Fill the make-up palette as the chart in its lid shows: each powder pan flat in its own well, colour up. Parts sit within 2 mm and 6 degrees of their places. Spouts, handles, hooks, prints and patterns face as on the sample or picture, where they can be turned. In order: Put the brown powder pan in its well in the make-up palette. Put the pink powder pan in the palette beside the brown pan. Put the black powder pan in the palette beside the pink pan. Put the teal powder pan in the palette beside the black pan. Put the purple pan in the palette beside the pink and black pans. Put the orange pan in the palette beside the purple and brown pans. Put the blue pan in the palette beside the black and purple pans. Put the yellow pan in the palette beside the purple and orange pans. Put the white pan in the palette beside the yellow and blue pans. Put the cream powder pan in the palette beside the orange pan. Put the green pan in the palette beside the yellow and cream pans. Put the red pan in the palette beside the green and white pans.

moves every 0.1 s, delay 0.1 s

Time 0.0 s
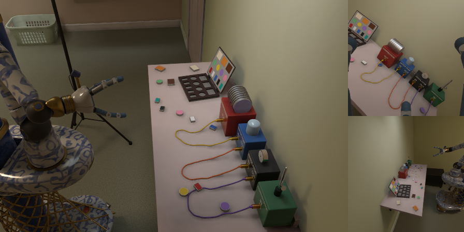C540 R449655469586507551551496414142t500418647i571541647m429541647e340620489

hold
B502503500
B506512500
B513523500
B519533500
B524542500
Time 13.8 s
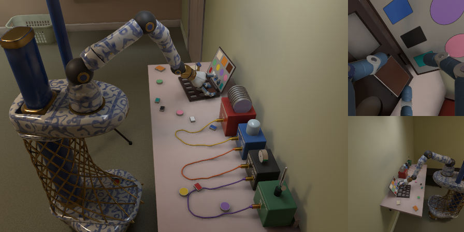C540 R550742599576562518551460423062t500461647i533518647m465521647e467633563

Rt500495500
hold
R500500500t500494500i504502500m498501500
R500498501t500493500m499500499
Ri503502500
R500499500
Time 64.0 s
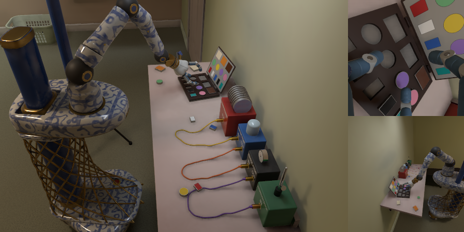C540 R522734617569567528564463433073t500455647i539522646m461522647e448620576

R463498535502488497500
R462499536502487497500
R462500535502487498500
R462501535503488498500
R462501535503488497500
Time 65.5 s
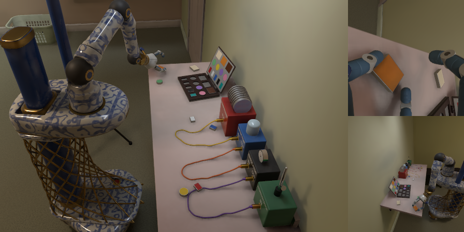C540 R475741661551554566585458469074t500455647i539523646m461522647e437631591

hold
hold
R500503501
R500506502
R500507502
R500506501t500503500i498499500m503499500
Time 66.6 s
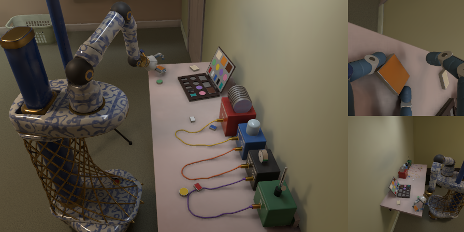C540 R476745662551554566585458469064t500460646i535520646m466520646e438634592

R500501500t500505499i494497499m506497499
Rt500505499i494497499m506496499
Ri495497499m506496499
Rt500505499m505495499
Rt500504499i499499500m504495499
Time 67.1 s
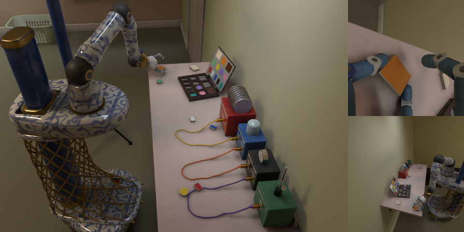C540 R476745662551554566585458469055t500463646i529517645m469520646e438635593

R501498499t500503500i502501501m502496500
R503491497500501501500t500502500m501496500
R508483495499502501500i503502501m501497500
R519480488498505501500t500501500
R531480480498509502500i502501500m501498499
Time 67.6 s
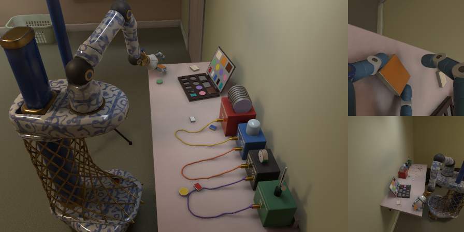C540 R477743661552555566585459468056t500463647i529517646m468519647e438631591

R540484474497511503500
R543488472496512503500
R545491471496513503500m501498500e504491491
R545493471497513502500t500502499m502498500e503495494
R544495471497512502500t500503500i499499500m503497500
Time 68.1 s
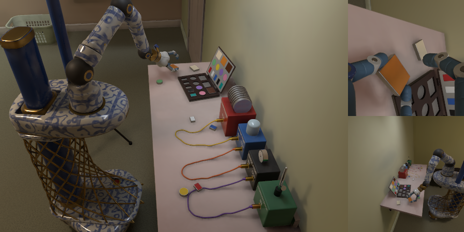C540 R499734647561561551579460453059t500462647i531518646m467519646e441623583

R544495471496512503500t500503499i498499500m504497499
R545495471496513503500m505497499
R544496472496513503500m504497499
R544498471496513503500m502497500
R544501472496512502500t500502500i501501500
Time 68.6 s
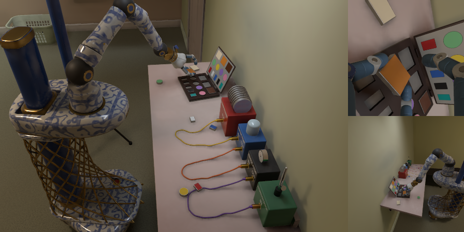C540 R524732631567568531568460439056t500463646i530517646m468519647e444624582

R540505475497511502500m501497500
R534510478497510502500t500501500i502501500
R523514485498507501500m502498499
R511515494499503500500
R504510496
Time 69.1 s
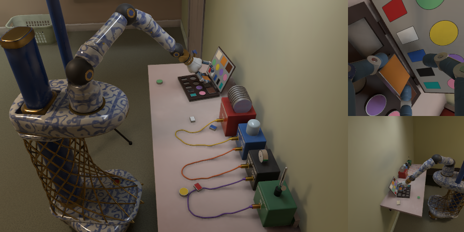C540 R543736618568572515558460429058t500462647i531518646m467519647e444636590

hold
Rt500503500i499499500m503497500
R500500500t500504499m503497499
Ri498499500
R500503499500501498500t500503499i499500500
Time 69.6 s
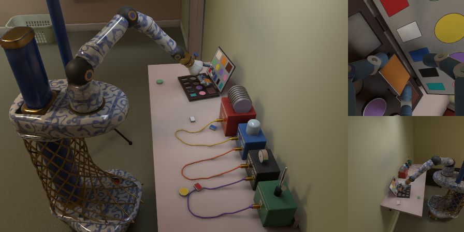C540 R545739617568572514557459429058t500462647i531518646m467519647e445638590

R499506499500501497500t500502500m502497500
R499506499t500501500i501501500
R500504500m501498500
R500502501
R500501501501500500500i501500500
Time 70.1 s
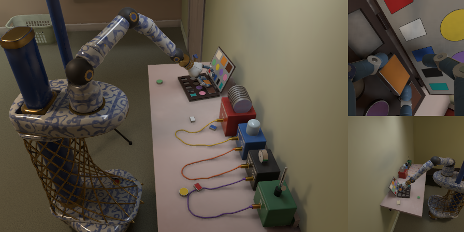C540 R545741617570570513555458428058t500462647i530518646m467519647e446640590

R501502499503500500500
R503502498505500499500
R503501498505500497500
R502500499504500495500m501499499
Rt500501500m501500500
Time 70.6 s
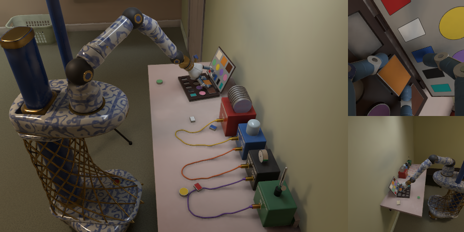C540 R545742617572567517554461426058t500463647i531518646m467519647e452637584

R500499500501499499500t500500499m499500500
Rt500499500i501501500m499500500
Rt500498500i502501500m498501500
Rt500497500i503502500m498501500
Rt500497500i503502500m497502500
